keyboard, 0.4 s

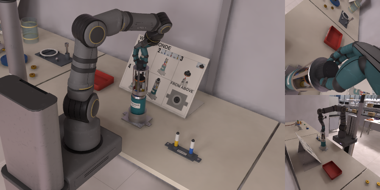R 36 597 1207, 8 99 -8, -63 11 76, 31, tips 12 18 104, 20 61 105, 4 63 105. Base. Camera 889, 4 53 85, 100 -7 0

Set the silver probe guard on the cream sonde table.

> a11 r81 w6 i1 e2 j1 x15 thumb -1 -6 5 index 0 4 1 middle 1 3 2
